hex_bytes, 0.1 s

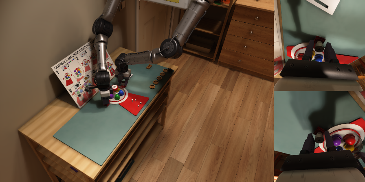R -188 949 913, 0 100 0, -21 0 98, 33. L -88 949 1080, 0 100 0, 95 0 -30, 33. Base. Camera 999, 0 69 72, 100 0 0

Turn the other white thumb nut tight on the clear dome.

8038057FB7E87FB59BD007FD7FB80880480B591CE4800800800
